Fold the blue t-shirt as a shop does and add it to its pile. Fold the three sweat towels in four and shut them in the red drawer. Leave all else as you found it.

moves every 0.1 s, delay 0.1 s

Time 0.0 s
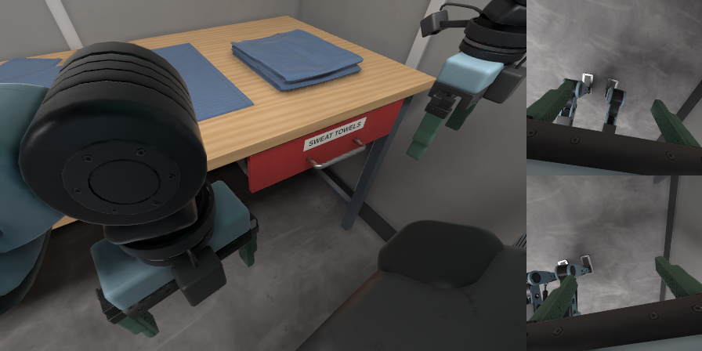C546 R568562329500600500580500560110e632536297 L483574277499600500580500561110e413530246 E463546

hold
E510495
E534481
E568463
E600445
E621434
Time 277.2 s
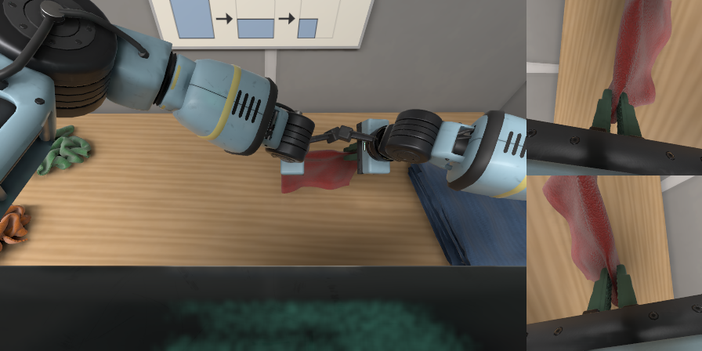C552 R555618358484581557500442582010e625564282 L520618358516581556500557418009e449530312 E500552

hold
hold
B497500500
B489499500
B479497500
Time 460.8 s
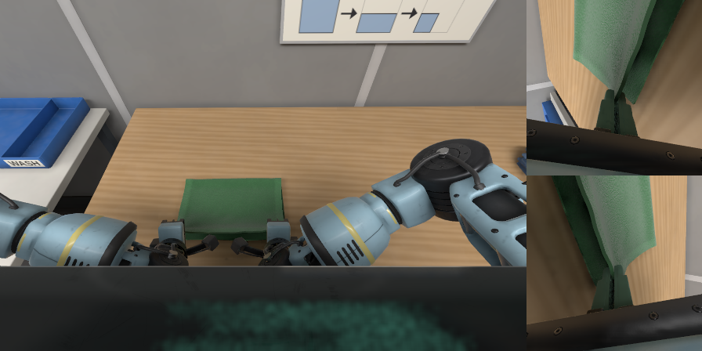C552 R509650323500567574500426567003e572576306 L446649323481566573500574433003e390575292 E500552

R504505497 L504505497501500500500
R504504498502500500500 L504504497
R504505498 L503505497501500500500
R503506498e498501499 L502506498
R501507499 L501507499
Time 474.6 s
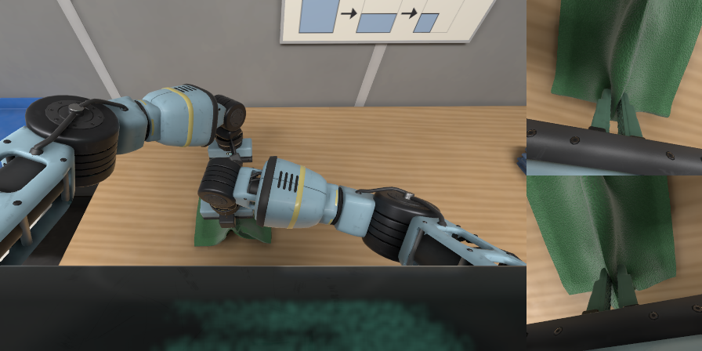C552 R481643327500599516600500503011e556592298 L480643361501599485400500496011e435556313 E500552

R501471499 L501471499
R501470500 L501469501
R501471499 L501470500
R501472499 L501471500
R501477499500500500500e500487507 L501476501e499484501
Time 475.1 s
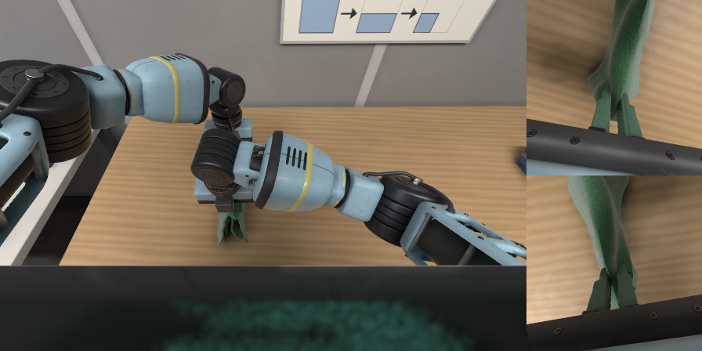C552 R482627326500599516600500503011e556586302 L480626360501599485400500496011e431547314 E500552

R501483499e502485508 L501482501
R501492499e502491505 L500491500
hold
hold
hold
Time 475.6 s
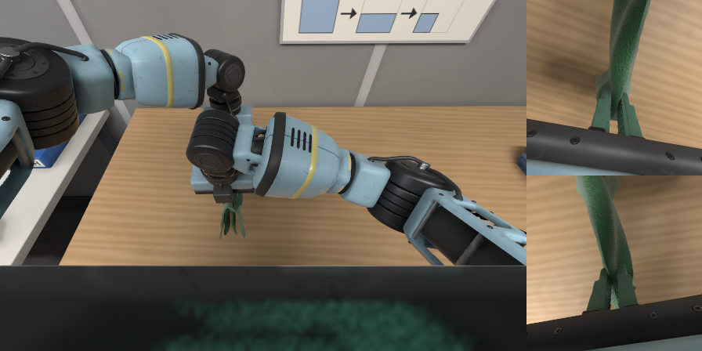C552 R482621326500599516600500503011e557582304 L480620360501599484400500496011e431544314 E500552

hold
L500500501
R500501500
hold
hold
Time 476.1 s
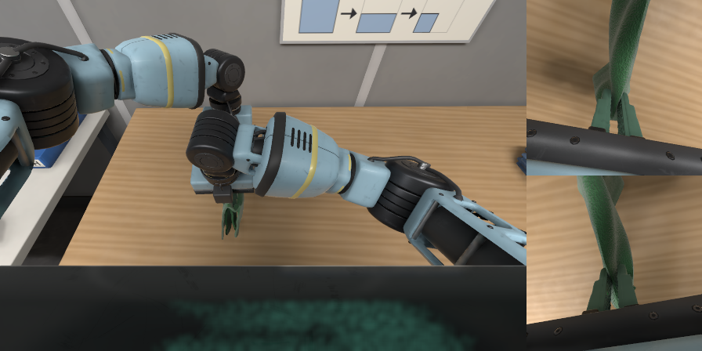C552 R482621326500599516600500503011e556582304 L480620360501599484400500496011e431544314 E500552

hold
R504500501500496499500 L500499500500497500500
R509499502500492499500 L501498500500493499500
R514498504501488498500 L502497499501488498500
R517497505501485498500 L502497498501485497500
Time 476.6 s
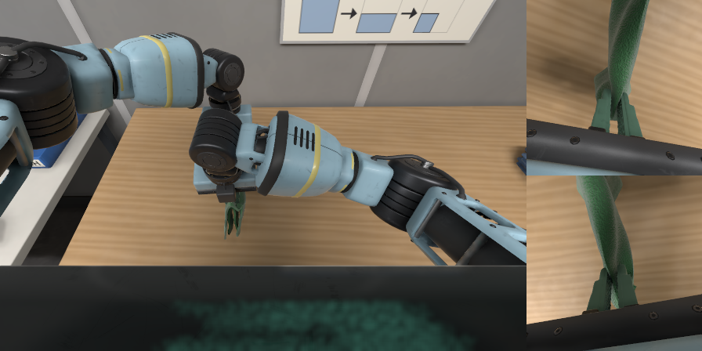C552 R485620327500599516599499511010e560581305 L481619360503599485401501489011e429543313 E500552

R519496506501484497500 L501497498501483497500
R519496506501483497500 L501497498501483497500
R519496506501483497500 L502496498501483497500e488492498
R520497506501483497500 L502496498501483497500
R520497506502483497500 L502496498501483497500
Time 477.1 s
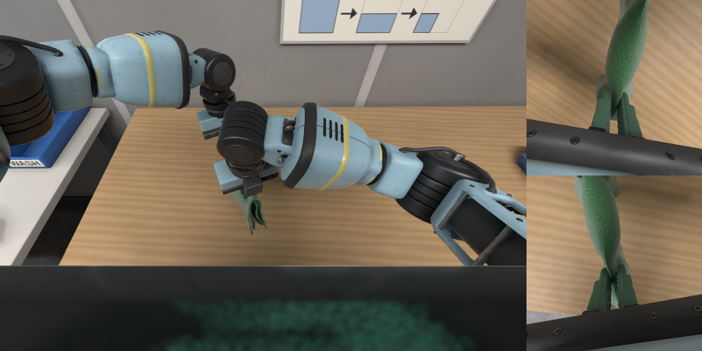C552 R495618330499598518591493540010e571578306 L482617359512599490409507460010e422540312 E500552

R519496506502483497500 L502496498501483497500
R519496506501483496500 L501496498501483497500
R519497506501483496500 L501497498501483497500
R519497508502483497500 L504497499502484496500e492491497
R521498510503483497500 L508498499503484497500
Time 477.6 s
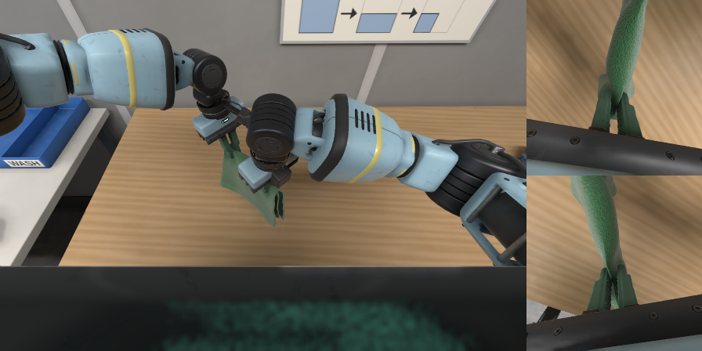C552 R506616334499598521572486568010e582574305 L483615358521598498428514432010e417537311 E500552

R522498512504483497500e524489497 L511498498504484497500
R522499514505484497500e524490496 L513500497505484497500
R522499515506484497500e524491495 L513499498506484497500
R522500515506484497500 L514499498505484497500
R522499515506484497500 L515499498505484497500
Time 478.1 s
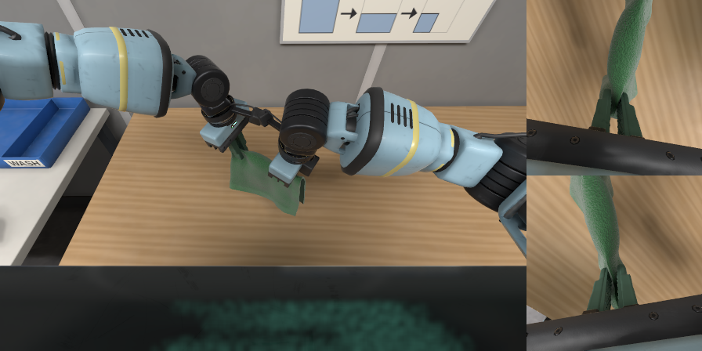C552 R517615340497596528550477583010e594569303 L489615357524596512449523417010e418531310 E500552

R522499515506484497500 L514500498505484497500
R522499515506484497500 L513499498506484497500
R522499515506484497500 L514499498505483497500
R522499514506484497500 L515499499505484498500e513497502
R524501514506485498500 L517501499506485498500e515501502
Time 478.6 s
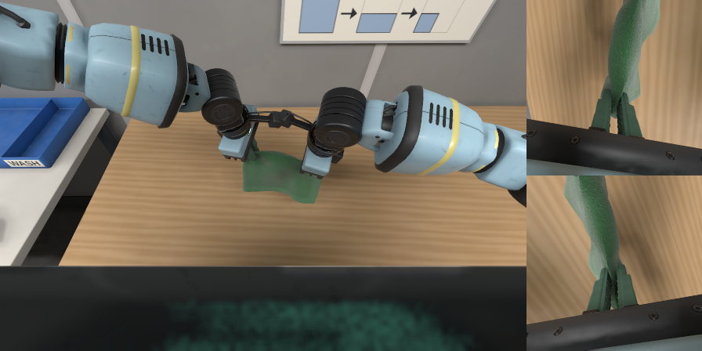C552 R529615348492593537523465591010e606566298 L497614356523593529477534409010e424526311 E500552

R529503515508488498500 L524503502509487498500e525501503
R535504515511491498500 L532503505511490499500e535502503
R538507513512493499500 L536507505511492499500e539508504
R537505514512493499500 L535505506512493499500e538510502
R529503512510494499500 L528504505510494499500e532510500
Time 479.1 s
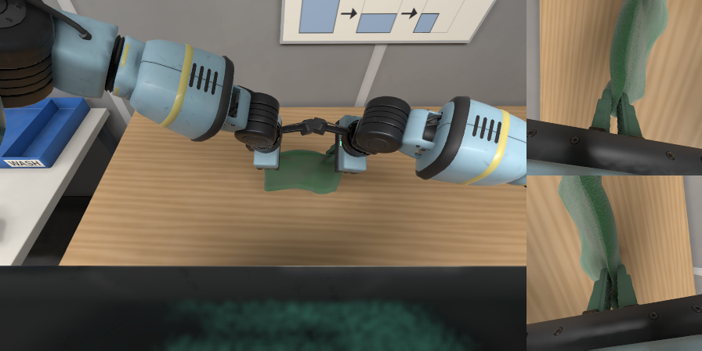C552 R547617356487585551505450586010e620565286 L512616357518586549495550414010e442529312 E500552

R520502508507496499500 L519502504507495499500
R511502504 L509502502
R504501501501499500500
R500500500501500500500 L499500500501500500500
hold
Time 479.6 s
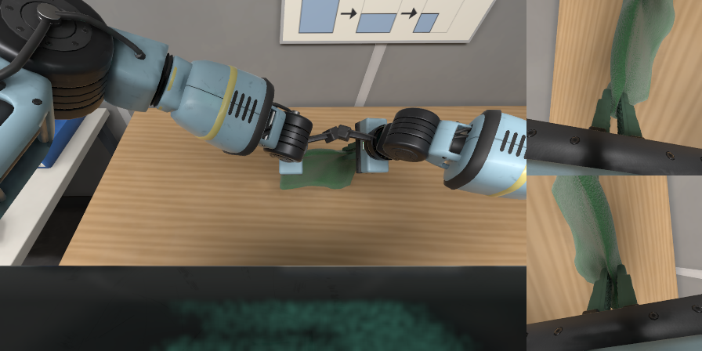C552 R554618359484581556500443582010e624565282 L520618359516581556500557418010e448531312 E500552

R500500500
hold
hold
B499498500
B496496500
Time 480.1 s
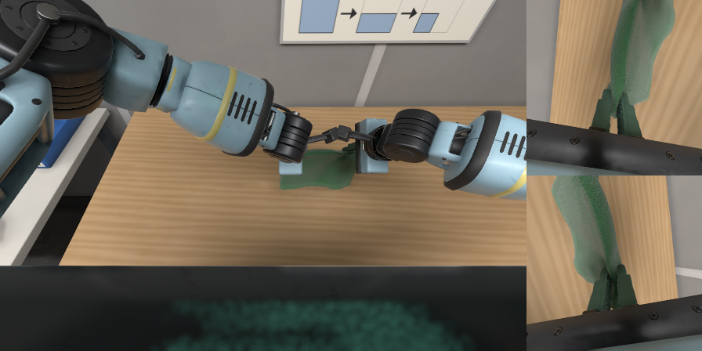C552 R554618359484581557500443582010e625565282 L520618359516581557500557418010e448531312 E500552

B494493500
L501499499 B491489500
B489486500
B486484500
B484481500
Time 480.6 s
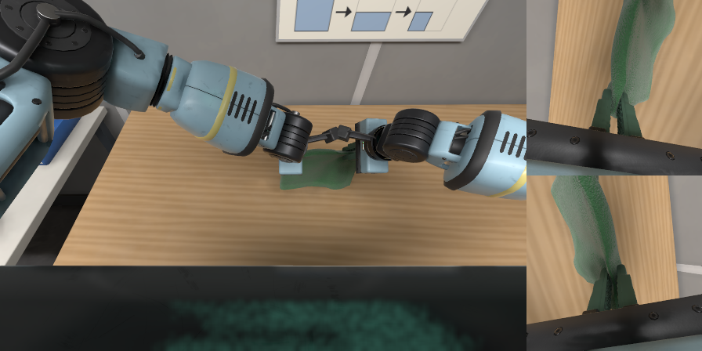C552 R554618359485581557500443582010e625565281 L520618359516581557500557418010e449531311 E500552

B482478501
B480476501
B478474500
B476471500
B474469501
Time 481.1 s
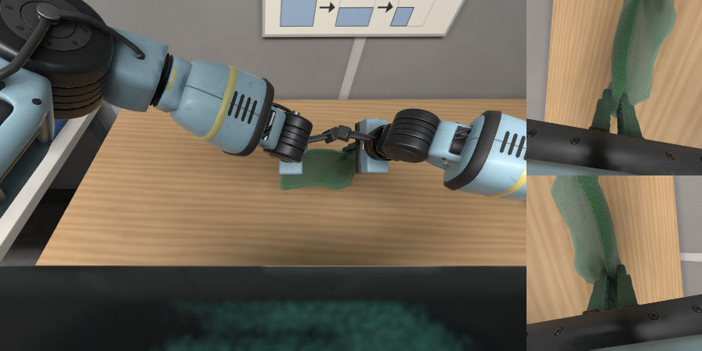C552 R554618359485581557500443582010e626565280 L520618359516581557500557418010e450531310 E500552

B473467501
B471466500
B470464500
B469463500
B468462501
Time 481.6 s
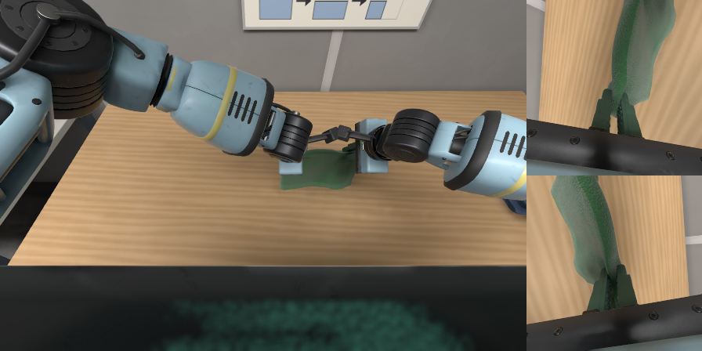C552 R554618359485581557500443582010e627565280 L520618359516581557500557418010e450531310 E500552

B468462501
B468461501
B467461500
B467460500
B467460500
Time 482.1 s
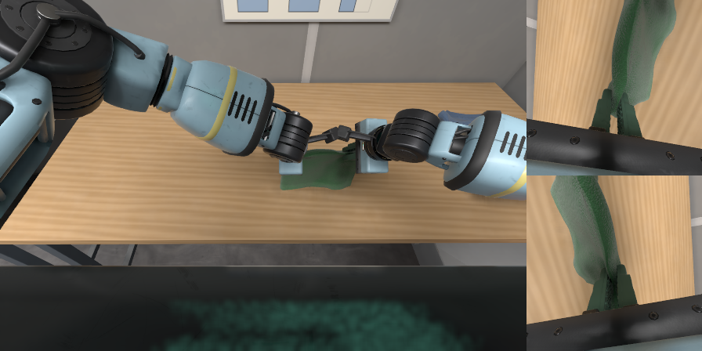C552 R554618359485581557500443582010e627565280 L520618359516581557500557418010e450531310 E500552

B467461501
B468462501
B469463501
B470464500
B471465500
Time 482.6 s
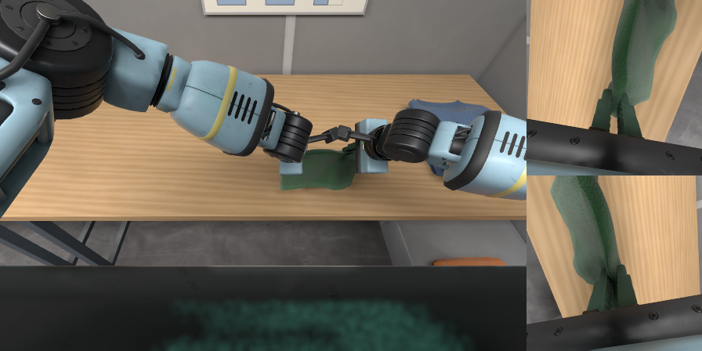C552 R554618359484581557500443582010e626565280 L520618359516581557500558418010e450531310 E500552

B472467500
B474469501
B475470501
B477472500
B479475500
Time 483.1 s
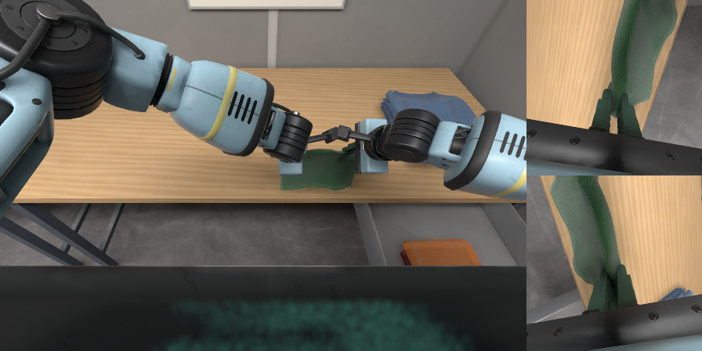C552 R554618359484581557500443582010e624565282 L520618359516581557500558418010e448531312 E500552

B481478500
B483480501
B486483500
B488486500
B490488500
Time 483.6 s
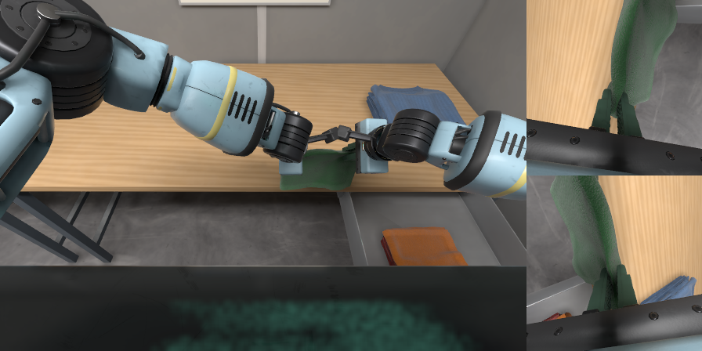C552 R554618359484581557500443582010e625565282 L519617359516581557500558418010e449531311 E500552

B493491500
B496495500
B498498500
B499498500
B500495500
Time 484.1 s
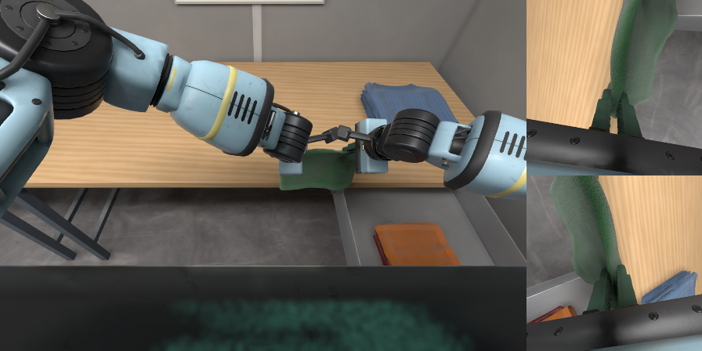C552 R554618359484581557500443582010e624565282 L520618359516581557500557418010e448531312 E500552

B500490500
B500485500
B499481500
B499477500
B499474501
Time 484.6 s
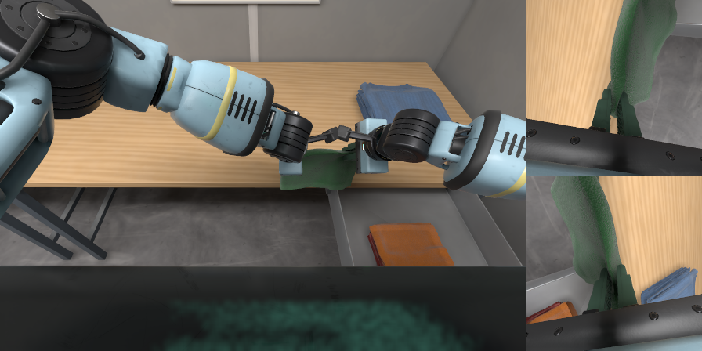C552 R554618359485581557500443582010e626565282 L520618359516581557500557418010e450531312 E500552

B499471501
B498468500
B498466500
B499465500
B499464500
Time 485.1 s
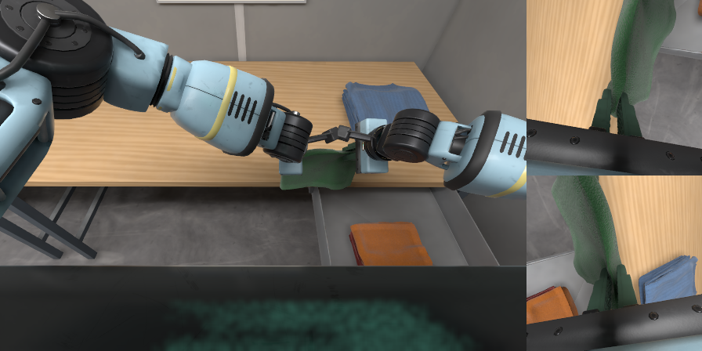C552 R554618359485581557500443582010e626565282 L520618359516581557500557418010e450531312 E500552

B499463500
B498462500
B498462500
B498463500
B499465500
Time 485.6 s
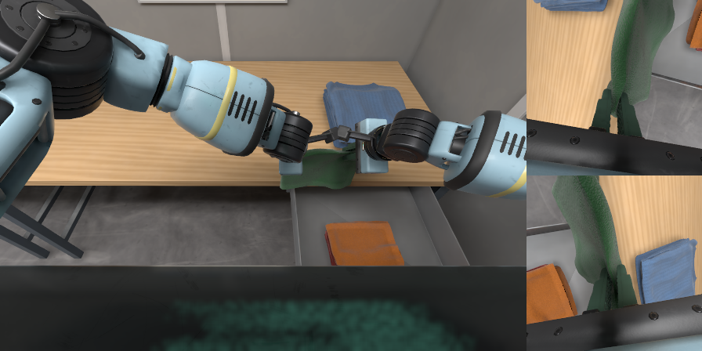C552 R554618359484581557500443582010e626565282 L520617359516581557500558418010e450531312 E500552

B499467500
B499469500
B499472501
B499476501
B499479500
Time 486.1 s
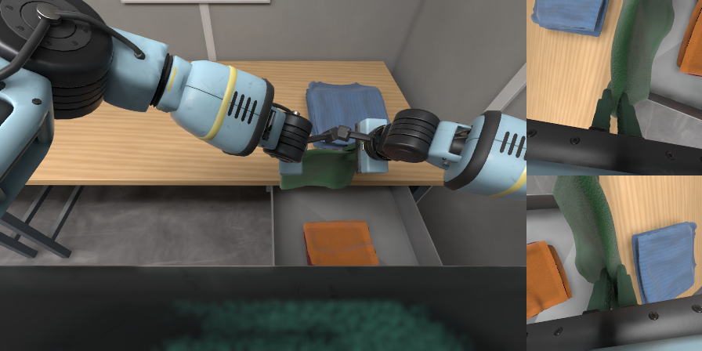C552 R554618359484581557500443582010e624565282 L519618359516581557500558418010e448531312 E500552

B499483500
B500487500
B500492500
B500496500
hold
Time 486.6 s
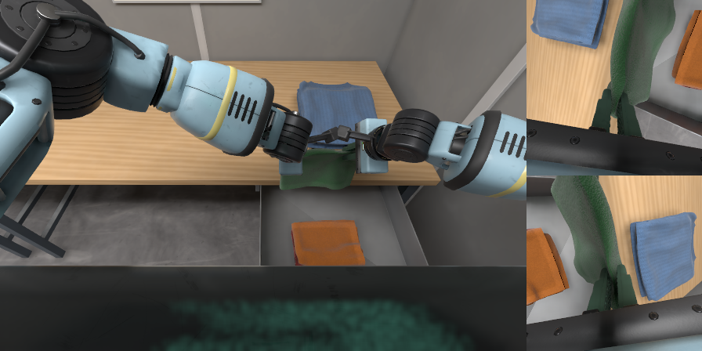C552 R554618359484581557500443582010e624565282 L519618359516581557500557418010e448531312 E500552

hold
hold
hold
hold
hold
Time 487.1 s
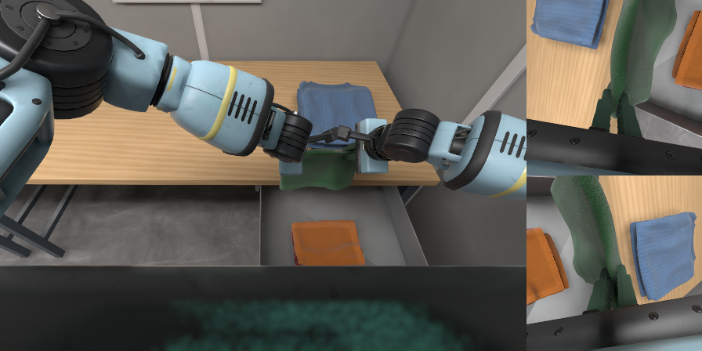C552 R554618359485581557500443582010e624565282 L520618359516581557500557418010e448531312 E500552

hold
hold
R500500500
hold
hold
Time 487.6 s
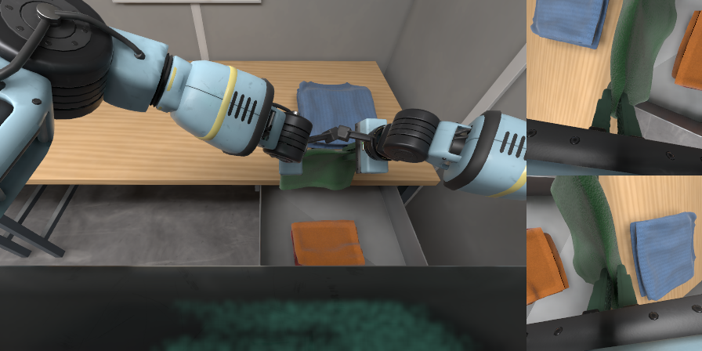C552 R554618359485581557500443582010e624565282 L520618359516581557500557418010e448531312 E500552

hold
hold
hold
hold
hold
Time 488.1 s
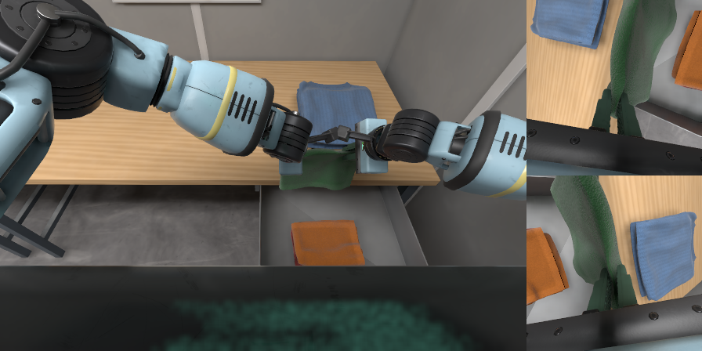C552 R554618359485581557500443582010e624565282 L520618359516581557500557418010e448531312 E500552

hold
hold
hold
hold
R503504498 L502504498501500500500
R505508495502500500500 L505508495502500500500
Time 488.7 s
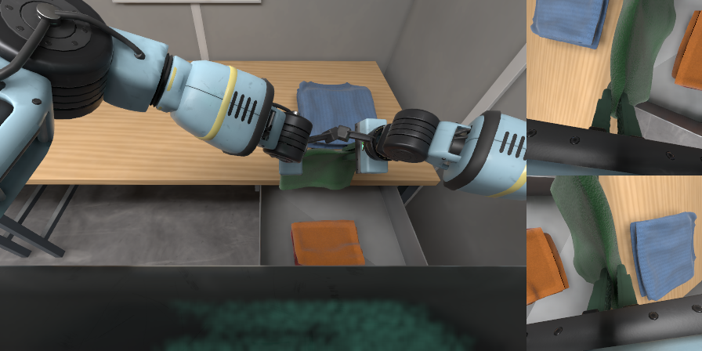C552 R555619358485581557500442582010e625565282 L520619358516580557500558419010e449532312 E500552

R509514492503500500500 L509514492503500500500
R511517491504500500500 L511517491504500500500e509519501
R511519490504500500500 L511519490504500500500e507525501
R511518490505500500500 L511518491504500500500e508524500
R511518493505500500500 L510518493504499500500e508526499
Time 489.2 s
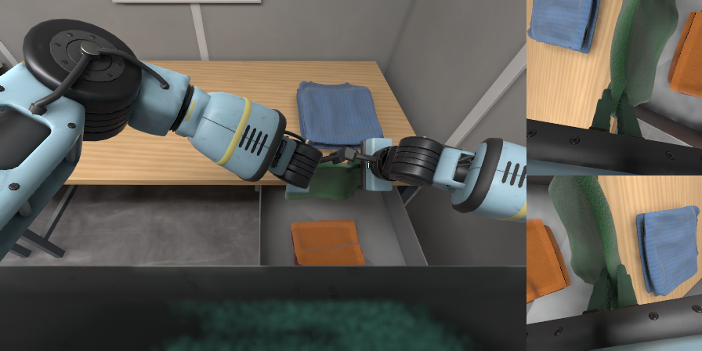C552 R560628354484577562500437578010e629569275 L525627354516577562500562422010e453542312 E500552

R510521495504500500500 L510521495505499500500e506531499
R509522499505499500500 L509522498505500500500e505534497
R508523502505499500500 L508523500505500500495e504534496
R508522503505500500500 L508521502505499500500e505534494
R508524502505500500500 L507524501505499500500e505535492
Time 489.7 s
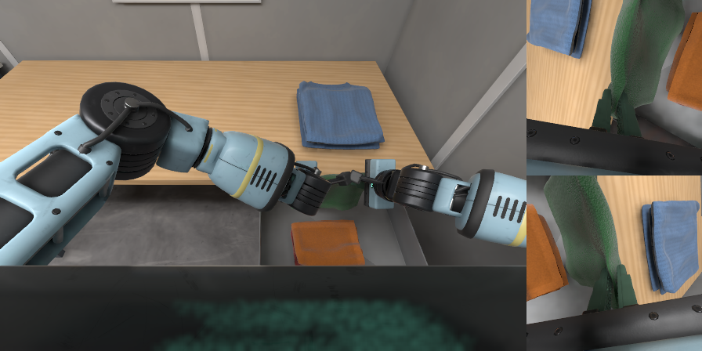C552 R565641353484572568500431573010e630574270 L530640353515572568501569427009e456560310 E500552

R507522504505499500500 L507522502505500500500e505533490
R507522504505499500500 L507523502505500500500e506532489
R505523504505500500500 L505524503506500500500e508528489
R504523505506501500500 L504523504506500500500e508526488
R504517505505501500500 L504517504505500499500e506522489
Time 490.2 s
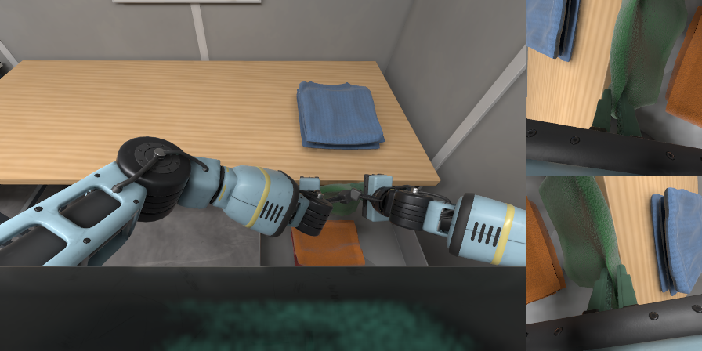C552 R568654355483565574499425566010e627582267 L533653355515565574501575434009e460576304 E500552

R503513502504500500500 L502513503503500499500e503517491
R502507501 L501506502502500500500e501509495
hold
hold
hold
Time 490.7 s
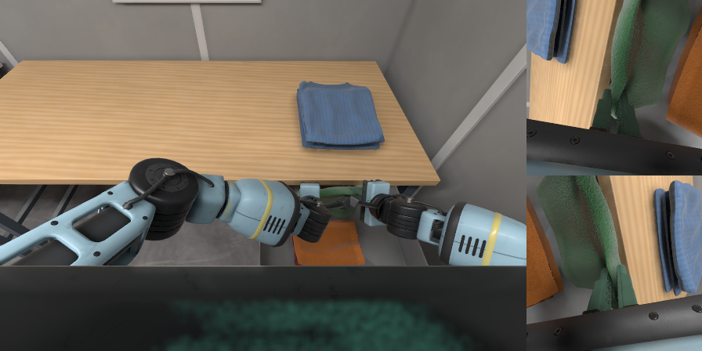C552 R568656355483564575499424564010e626585266 L534655355515564576501576435009e461581302 E500552

hold
hold
hold
hold
hold
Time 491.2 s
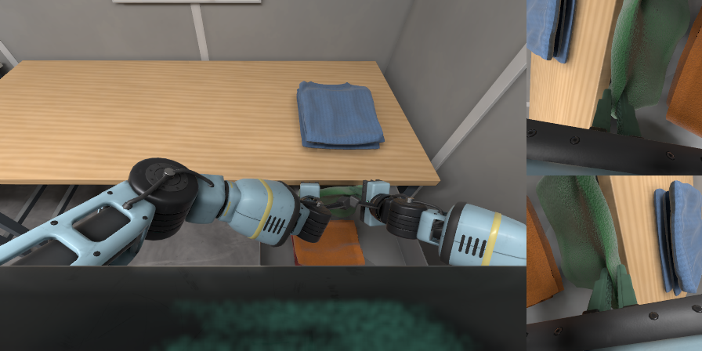C552 R568656355483564575499424564010e626585266 L534655355515564576501576435009e461580302 E500552

hold
hold
hold
hold
hold
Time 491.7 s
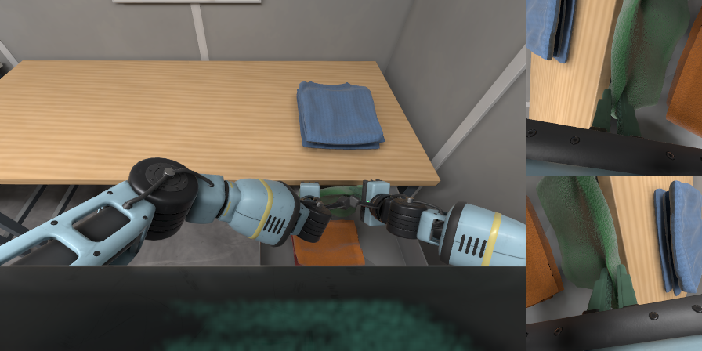C552 R568656355483564575499424564010e626585266 L534655355515564576501576435009e461580302 E500552

hold
R500501496 L499501495
R500502490499500500500 L499503489499500500500
R500503483498501500500 L500504483498500500500
R500504479497501499500 L500504479497500500500
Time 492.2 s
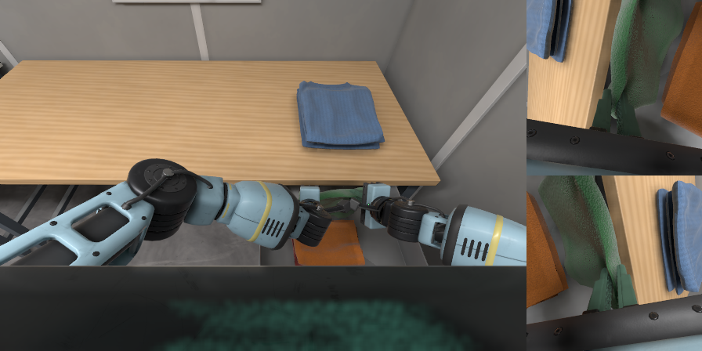C552 R568657351483565574499425566010e627585264 L534656351515565574501575434009e460581302 E500552

R500505477496500500500 L499504477496500500500
R500504476494500500500 L499504476494500500500
R500505476493500500500 L500505476493500500500e497499501
R499506477492500500500 L500506477492500500500e498499501
R499510477490500500500 L500509478490500500500e497501500
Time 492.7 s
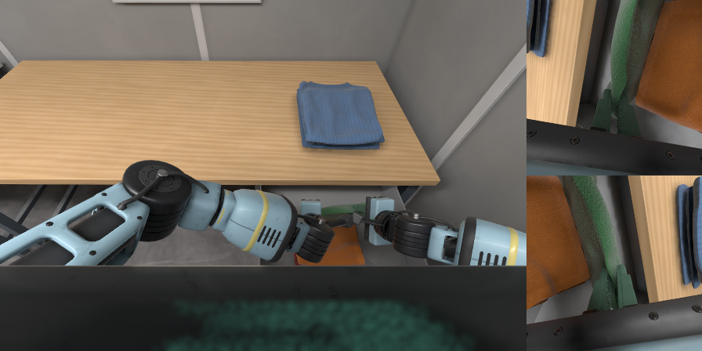C552 R568660339484573567500432574010e630582261 L534659338515573567501568426009e458582302 E500552

R500513478488500499500 L499513478488500500500
R500515479488499499500 L499515478487500500500
R499515479488499500500 L499515479487500500500
R500517481487500500500 L500516481487500500500
R500518484487500500500 L500518483487500500500
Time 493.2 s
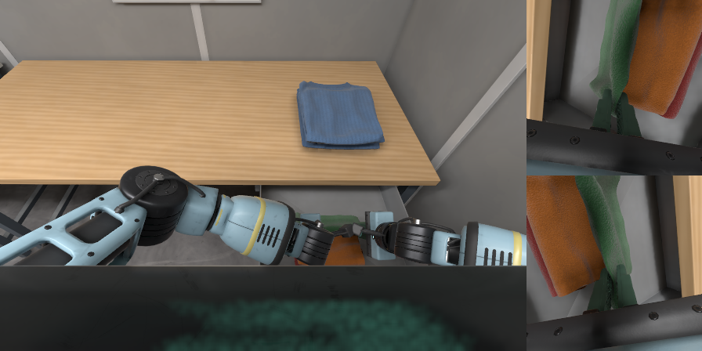C552 R568668327484586549499450587010e631581262 L533667327515586549501549413009e456585301 E500552

R499519485487500500500 L500520484487500500500
R499519485487500499500 L499519485487500500500
R500519487487500499500e493499515 L500518487487500499500
R500519489487500500500e492499515 L500518490488500499500
R500515493489500500500e492501511 L500515493490500500500
